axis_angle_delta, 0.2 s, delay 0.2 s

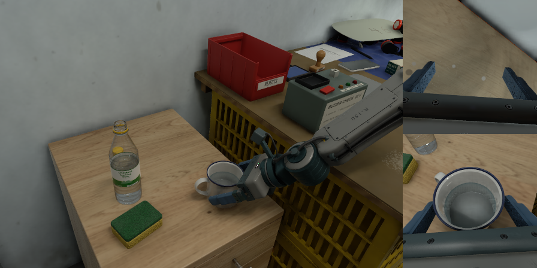R 291 -705 46, 38 -67 -64, -87 -49 0, 110. L 711 238 438, 45 0 -89, 44 -87 22, 110. Camera 658 -304 569, -47 -67 -58, -83 55 5

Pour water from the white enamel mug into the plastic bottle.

right position: 0.2 -0.4 -0.6; rotation: 0.36 0.67 -0.65 0.1
left position: 0.0 0.0 0.0; rotation: -0.74 -0.67 -0.01 0.1
